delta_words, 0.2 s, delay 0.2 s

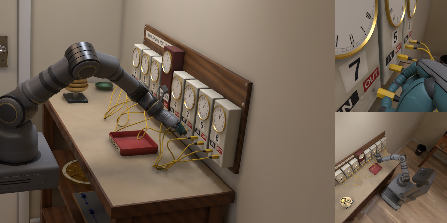R 117 658 1672, 62 73 30, 43 0 -90, 2, tips 16 27 90, 16 46 91, 5 38 53. Base. Camera 760, 3 33 94, 100 -9 0

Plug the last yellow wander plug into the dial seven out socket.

R right 8 down 1 away 5 ccw 1 close 2t504522486i505480484 B500500500
